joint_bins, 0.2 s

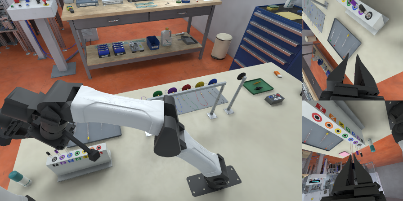R joints 72 42 36 70 97 10, 230 190 179, 28 46 -84, -87 50 -1, 6. L joints -21 6 100 77 55 2, 324 296 148, 16 -56 -81, -36 74 -58, 22. Camera -82 -20 647, 68 -17 -72, -24 -97 0

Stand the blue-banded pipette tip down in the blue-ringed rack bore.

127 130 139 117 127 127 17 128 128 128 128 128 128 76
